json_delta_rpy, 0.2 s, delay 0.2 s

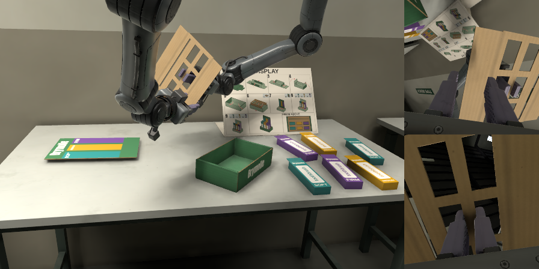R 304 82 293, -1 96 28, -87 13 -48, 15. L 233 144 229, 25 -96 -12, 83 15 54, 40. Base. Camera -410 855 481, 60 -72 -34, -76 -65 3

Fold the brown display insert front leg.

{"right": {"grip": 0.10}, "left": {"position": {"x": 10.2, "y": -2.4, "z": 5.8}, "rotation": {"roll": -0.3, "pitch": 0.1, "yaw": 0.0}}}
